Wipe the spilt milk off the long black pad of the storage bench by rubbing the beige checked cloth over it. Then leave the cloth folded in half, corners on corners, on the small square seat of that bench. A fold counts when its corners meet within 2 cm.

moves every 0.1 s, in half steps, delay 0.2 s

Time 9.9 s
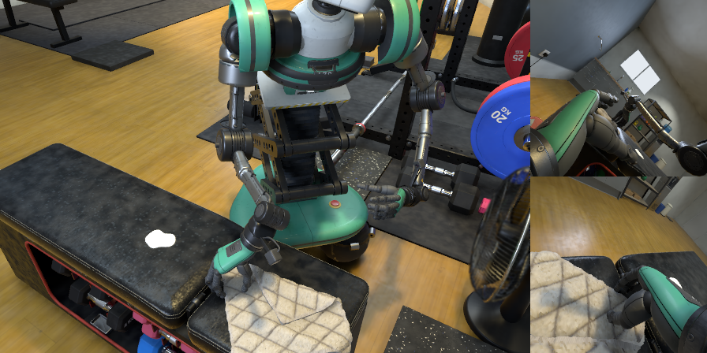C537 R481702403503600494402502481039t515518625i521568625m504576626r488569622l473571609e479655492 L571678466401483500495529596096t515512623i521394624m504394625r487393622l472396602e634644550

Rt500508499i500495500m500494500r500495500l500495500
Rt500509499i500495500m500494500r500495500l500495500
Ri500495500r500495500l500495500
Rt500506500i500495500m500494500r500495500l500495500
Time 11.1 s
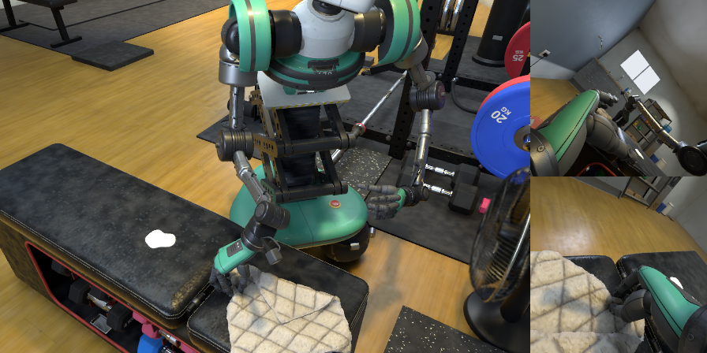C537 R481702403504600493402503481010t515531625i521550625m504563625r488551622l472553609e479655492 L571678466401483500495529596096t515512623i521394624m504394625r487393622l472396602e634644550

Rm500494500
hold
Rm500494499
Rm500494499
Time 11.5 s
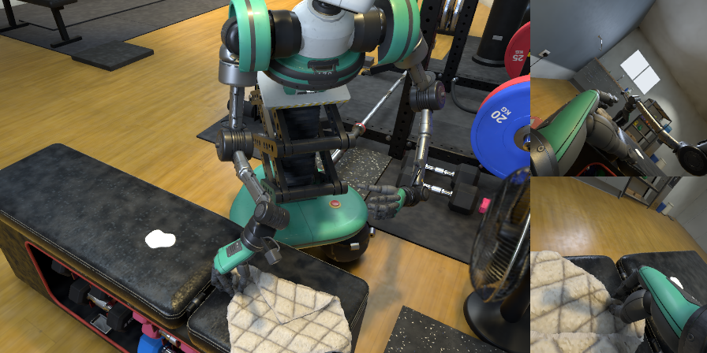C537 R481702403504600493402503481008t515530625i521548625m504557626r488547621l472549609e479655492 L571678466401483500495529596096t515512623i521394624m504394625r487393622l472396602e634644550

Rm500495500
Ri499500500m500495500
Rt500505499m500497500
R498508502t502520494i499492497m501497498
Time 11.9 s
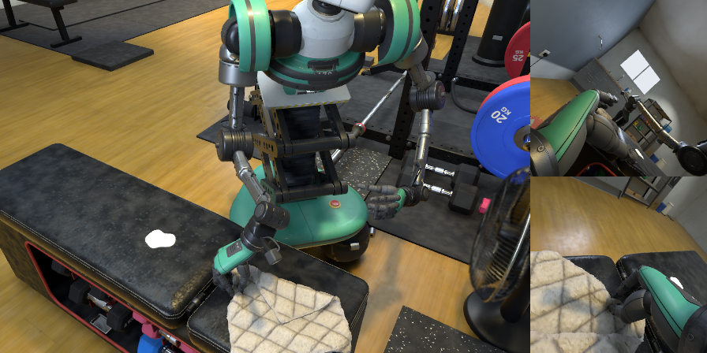C537 R481702403504600493402503481005t515530625i521548625m504551625r488547621l472549609e479655492 L571678466401483500495529596096t515512623i521394624m504394625r487393622l472396602e634644550

Rt504536485i498483492m501493495
R498506502t507547475i498476487m501490493
hold
Rt506546475i496476487m500489494
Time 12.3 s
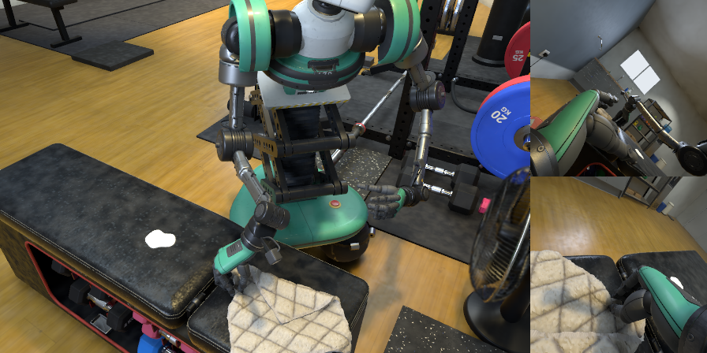C537 R481702403504600493402503481001t515532625i522548625m504548624r488547621l472549609e479655493 L571678466401483500495529596096t515512623i521394624m504394625r487393622l472396602e634644550

Rm498489494
hold
Ri496475486m499488493
Rt506546474m502489494
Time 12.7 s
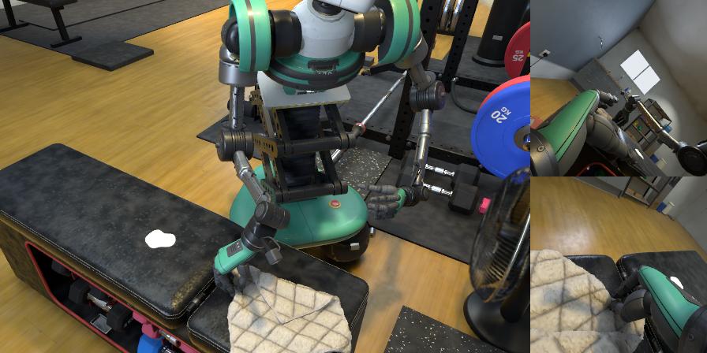C537 R481703403504600493402503481000t515534625i521548625m505548624r488547621l472549609e479655493 L571678466401483500495529596096t515512623i521394624m504394625r487393622l472396602e634644550

hold
R498500500500500500500
R492490506e484498501
R482478513502500502500t506546474e474500507
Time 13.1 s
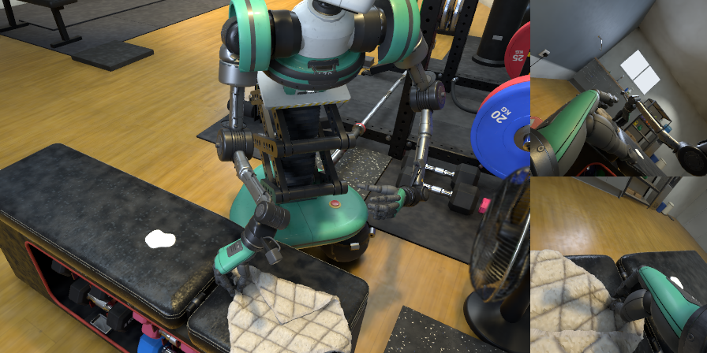C537 R481702403504600493402503481000t516534625i522549625m503547624r488547621l472549609e479655493 L571678466401483500495529596096t515512623i521394624m504394625r487393622l472396602e634644550

R473460521m502489494e473500515
R465448527
R457444534
R452450542 L498500500
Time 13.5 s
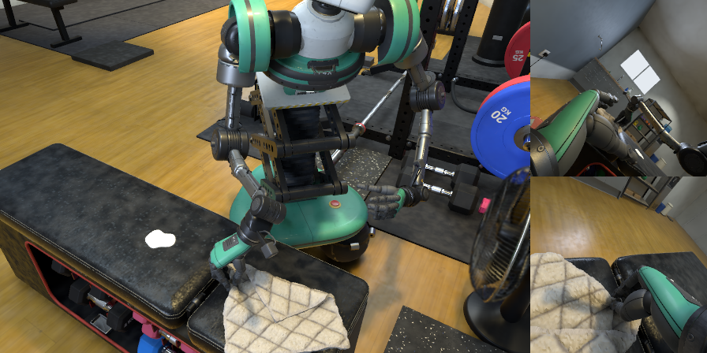C537 R476695407504600494402502481000t516535625i522549625m503547624r488547621l472549609e474655495 L571678466401483500495529596096t515512623i521394624m504394625r487393622l472396602e634644550

R442456552
R432460561
R426462563
R422464563e450488562
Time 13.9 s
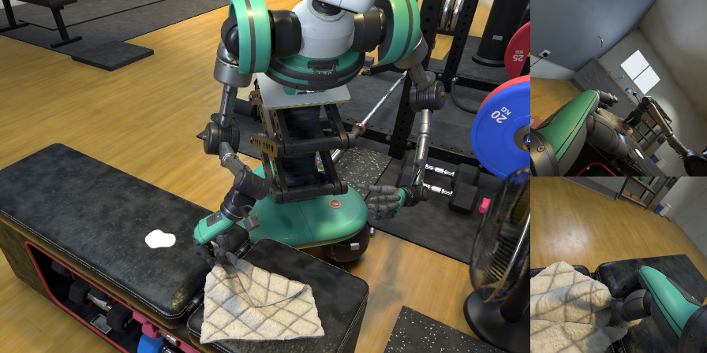C537 R466686416504600494402503481000t516535625i522549625m503546624r488547621l472549609e465655505 L571678466401483500495529596096t515512623i521394624m504394625r487393622l472396602e634644550

R420468563
R418474561500502502500
R416480559 L500500502
R414486559500504500500
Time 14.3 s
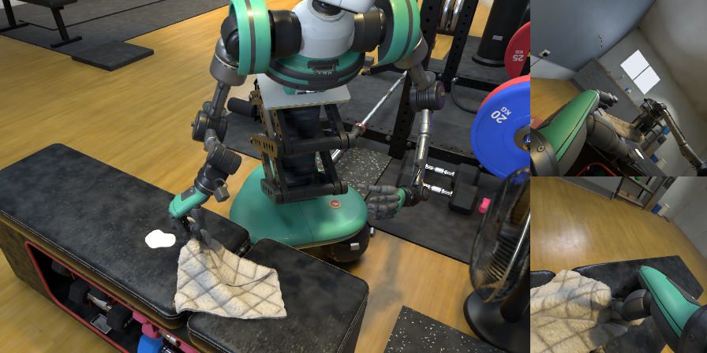C537 R447678431504600494402502482000t516535625i522549625m503546624r488547621l472549609e457652519 L571678466401483500495529596096t515512623i521394624m504394625r487393622l472396602e634644550

R414490559
R414492557500504502500e484476561
R412492558
R412492558
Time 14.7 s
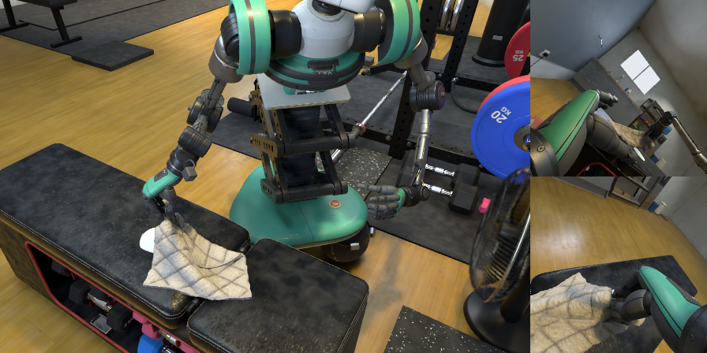C537 R429676443504600494401502484000t516535625i522549625m503546624r488547621l472549609e453648533 L571678466401483500495529596096t515512623i521394624m504394625r487393622l472396602e634644550

R416492557502504500500
R422492551
R440494540
R459496528500502502500
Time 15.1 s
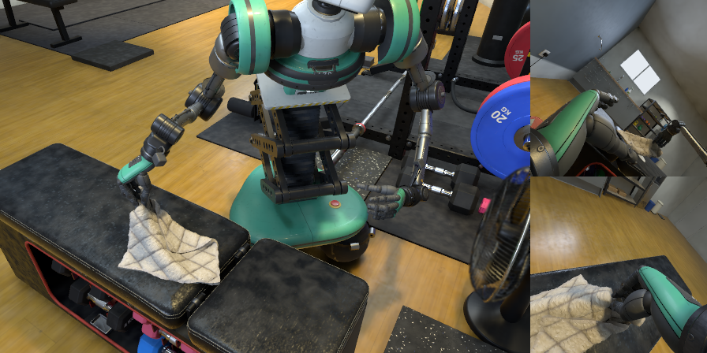C537 R413674454503600494401503486000t516535625i522549625m503547624r488547621l472549609e452644543 L571678466401483500495529596096t515512623i521394624m504394625r487393622l472396602e634644550

R479498515
hold
hold
hold
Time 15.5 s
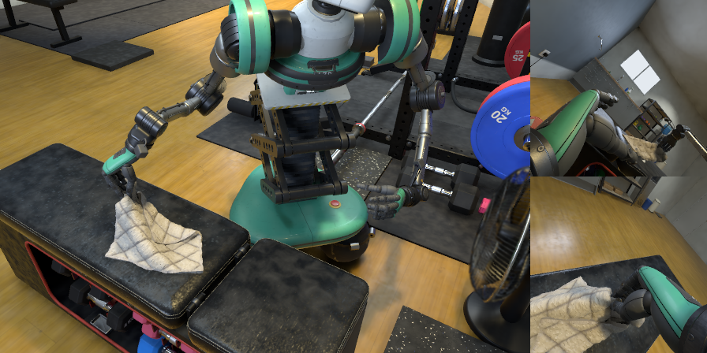C537 R405673459503600494401502487000t516535625i522549625m503547624r488547621l472549609e453643545 L571678466401483500495529596096t515512623i521394624m504394625r487393622l472396602e634644550

hold
hold
hold
hold
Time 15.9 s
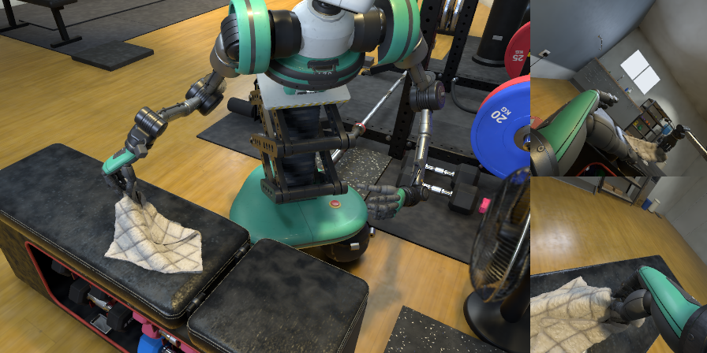C537 R406673459503600494401502487000t516535625i522549625m503547624r488547621l472549609e453643545 L571678466401483500495529596096t515512623i521394624m504394625r487393622l472396602e634644550

hold
hold
hold
hold
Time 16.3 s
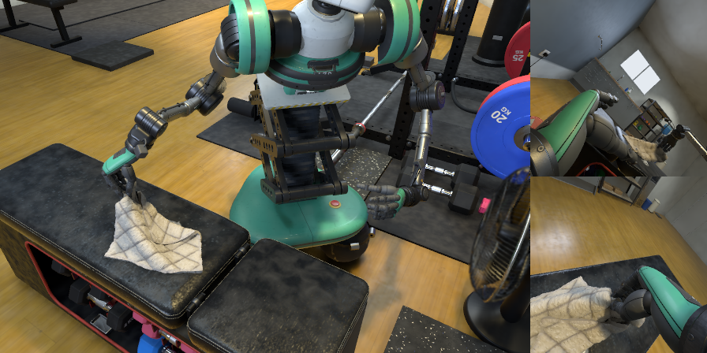C537 R406673459503600494401502487000t516535625i522549625m503547624r488547621l472549609e453643545 L571678466401483500495529596096t515512623i521394624m504394625r487393622l472396602e634644550

hold
hold
hold
R506484504
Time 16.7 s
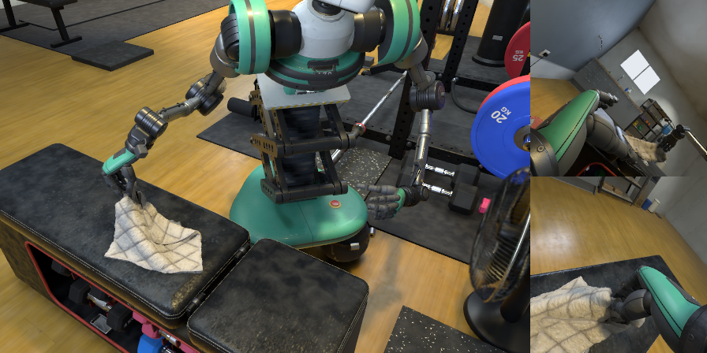C537 R406673459503600494401502487000t516535625i522549625m503547624r488547621l472549609e453643545 L571678466401483500495529596096t515512623i521394624m504394625r487393622l472396602e634644550

R516470507e496494508
R529466521e505492520
R535472537e517488535
R536492549e518470559
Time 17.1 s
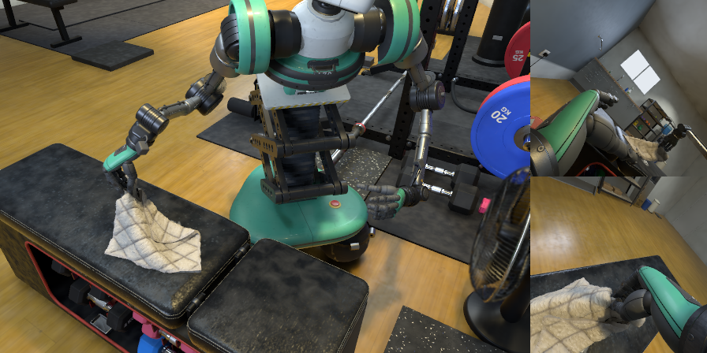C537 R408669460503600494401502487000t516535625i522549625m503547624r488547621l472549609e453642547 L571678466401483500495529596096t515512623i521394624m504394625r487393622l472396602e634644550

R532514553e509448574
R518540547e497438570
R501554534500500498500e484440553
R489562522e473446531
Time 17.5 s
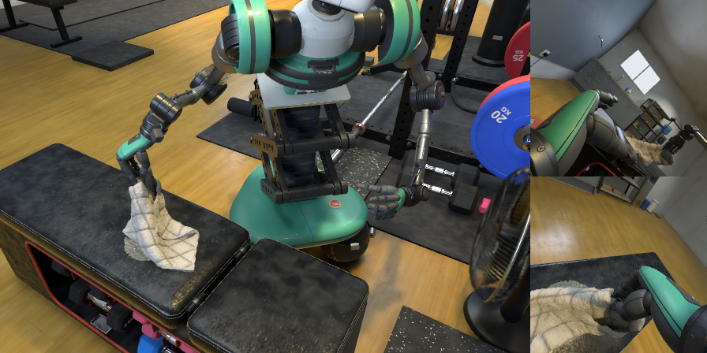C537 R415669470502600494401501487000t516535625i522549625m503547624r488547621l472549609e455632561 L571678466401483500495529596096t515512623i521394624m504394625r487393622l472396602e634644550

R483562517e481466515
R480562513e494488506
R480562513
R480562513
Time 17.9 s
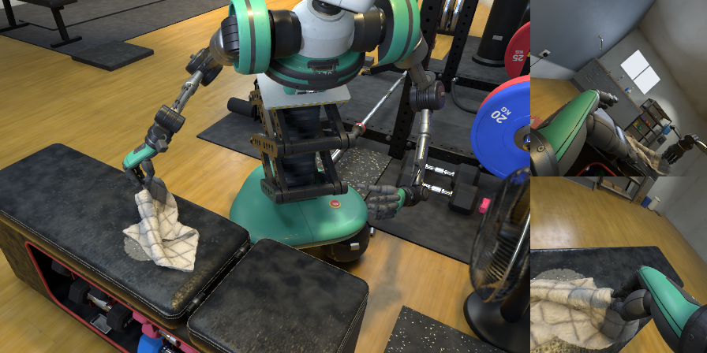C537 R412682475503600494401502487000t516535625i522549625m503547624r488547621l472549609e451625565 L571678466401483500495529596096t515512623i521394624m504394625r487393622l472396602e634644550

R480558513
R484550511
R488538508
R494520504
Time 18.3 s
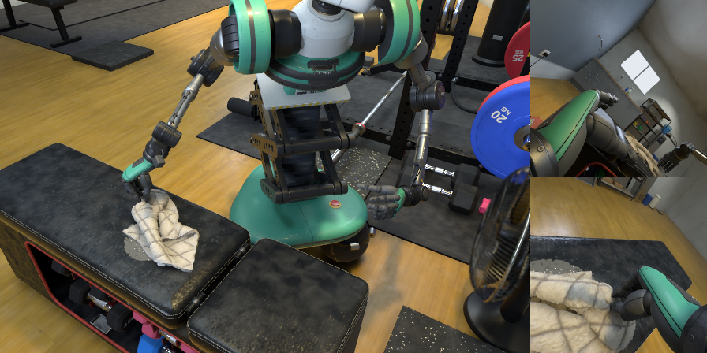C537 R408695478503600494401502487000t516535625i522549625m503547624r488547621l472549609e453627564 L571678466401483500495529596096t515512623i521394624m504394625r487393622l472396602e634644550

hold
hold
hold
hold
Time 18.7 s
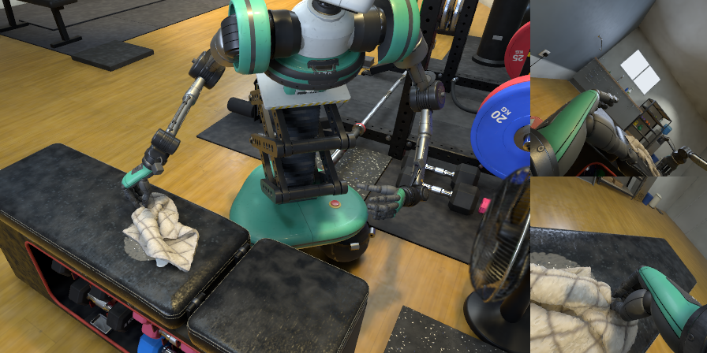C537 R407699478503600494401502487000t516535624i522549625m503547624r488547621l472549609e454628564 L571678466401483500495529596096t515512623i521394624m504394625r487393622l472396602e634644550

hold
hold
hold
hold
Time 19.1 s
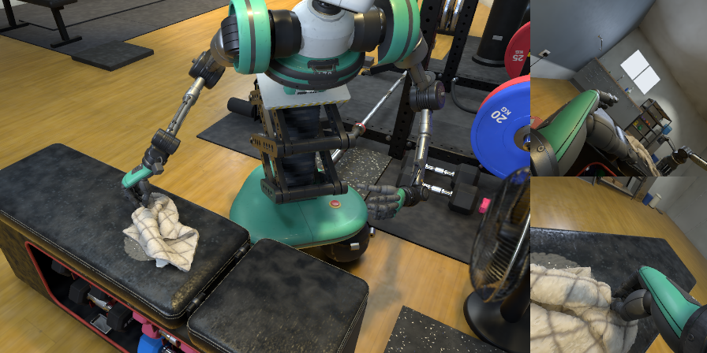C537 R407699478503600494401502487000t516535624i522549625m503547624r488547621l472549609e454628564 L571678466401483500495529596096t515512623i521394624m504394625r487393622l472396602e634644550

hold
hold
hold
hold
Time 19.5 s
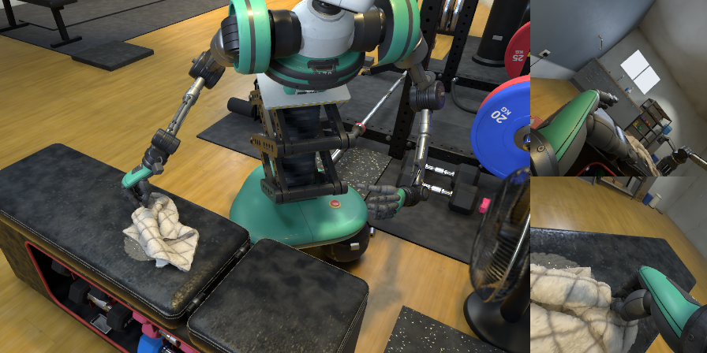C537 R407699478503600494401502487000t516535624i522549625m503547624r488547621l472549609e454628564 L571678466401483500495529596096t515512623i521394624m504394625r487393622l472396602e634644550

hold
hold
hold
hold
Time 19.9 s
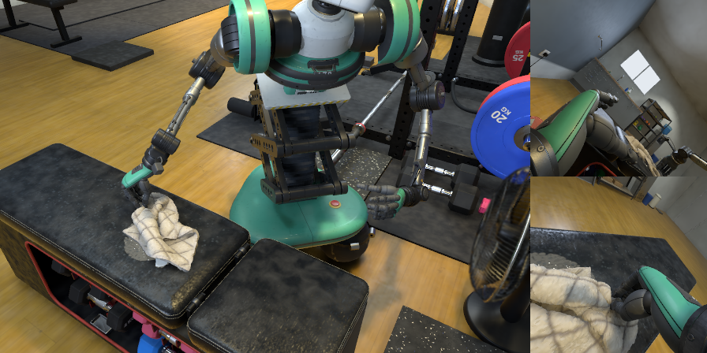C537 R407699478503600494401502487000t516535624i522549625m503547624r488547621l472549609e454628564 L571678466401483500495529596096t515512623i521394624m504394625r487393622l472396602e634644550

hold
hold
hold
hold
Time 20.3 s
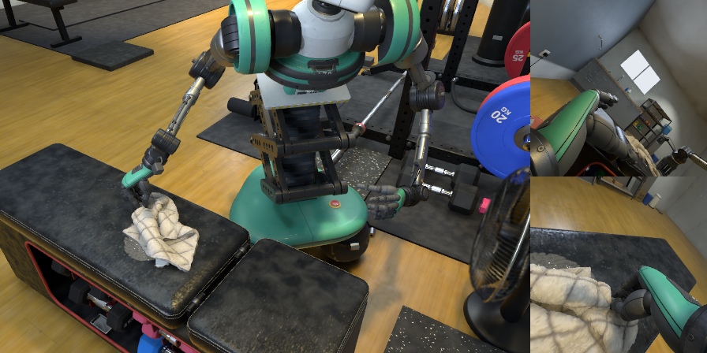C537 R407699478503600494401502487000t516535624i522549625m503547624r488547621l472549609e454628564 L571678466401483500495529596096t515512623i521394624m504394625r487393622l472396602e634644550

hold
hold
hold
Rt506544475i496475486m502490494r500501501
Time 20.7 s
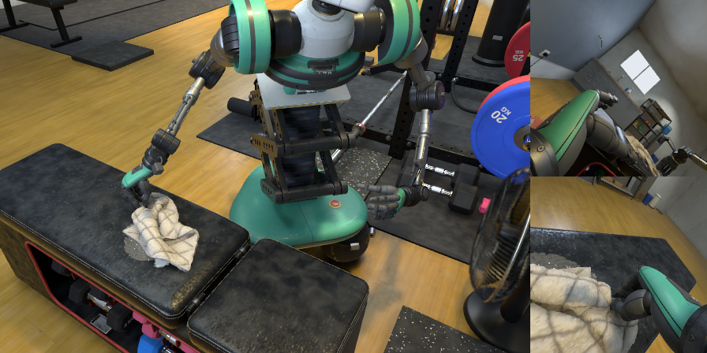C537 R407699478503600494401502487000t516535624i522549625m503547624r488547621l472549609e454628564 L571678466401483500495529596096t515512623i521394624m504394625r487393622l472396602e634644550

Rt503530486i498488494m501500498r499508502l498506501
Rt500504497i499509500m500513500r499517501l498518501
Rt499485500i500523500m500524502r499527501l500524500
Rt499480500i499522499m501521500r500520500
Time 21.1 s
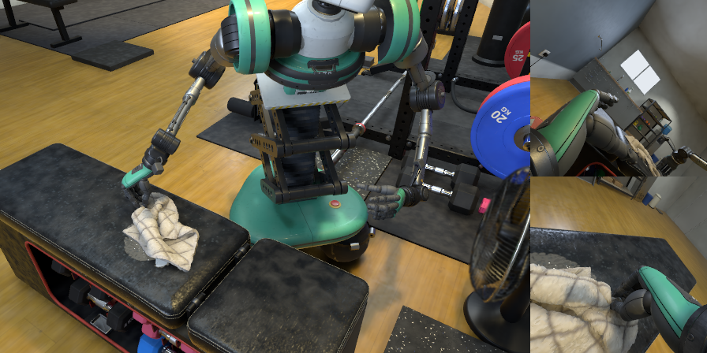C537 R407699478503600494401502487000t516536624i523551626m504548624r487551622l471552610e454628564 L571678466401483500495529596096t515512623i521394624m504394625r487393622l472396602e634644550

Rt500479501i499520498m501518500r501511499
Rt500492501i499507500m500508500r501504499l501506499
Ri499501500
R500496500i500498501m500500501
